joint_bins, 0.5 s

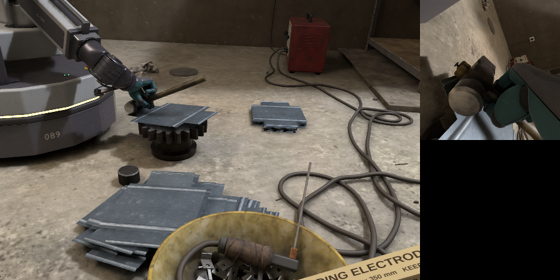R joints 75 64 9 54 -81 -150, 315 -367 142, 45 -17 -87, 63 76 17, 0, tips 18 49 116, 21 58 122, 5 45 116, -8 29 63, -18 31 56. Torso joints 17. Camera -172 -1396 558, 53 73 -43, 81 -58 2

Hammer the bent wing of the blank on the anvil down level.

128 177 124 125 98 167 0 128 128 128 128 127 127 128 128 128 128 128 128 128 128 128 128
